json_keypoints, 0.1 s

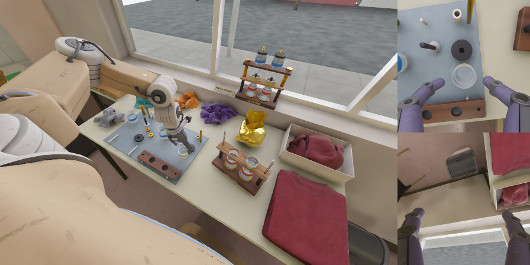R 461 -431 371, 40 -10 -91, 26 97 0, 126, tips 0 -74 146, 0 74 147. L 368 339 86, 17 0 -98, 0 -100 0, 63, tips 0 40 146, 0 -40 146. Base. Head 36 48. Camera 91 46 627, 54 39 -74, 59 -81 0
{"right": {"points": [413.0, -418.2, 480.1, 441.9, -501.1, 370.4, 479.3, -359.9, 370.8], "thumb": [0.0, -74.4, 146.1], "index": [0.0, 73.7, 146.7]}, "left": {"points": [347.1, 338.5, 203.8, 367.9, 297.4, 85.4, 368.1, 380.6, 85.8], "thumb": [0.0, 40.2, 146.0], "index": [0.0, -39.7, 146.4]}, "base": [0.0, 0.0, 0.000], "head": [0.627, 0.837]}

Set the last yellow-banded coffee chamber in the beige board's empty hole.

{"right": {"points": [412.6, -418.0, 480.3, 441.6, -500.9, 370.6, 479.0, -359.7, 371.0], "index": [0.0, 73.6, 146.8]}, "left": {"points": [349.5, 338.0, 204.4, 370.5, 296.7, 86.1, 370.7, 380.2, 86.4], "thumb": [0.0, 40.4, 146.0], "index": [0.0, -39.4, 146.4]}, "base": [0.1, -0.1, 0.000], "head": [0.626, 0.837]}
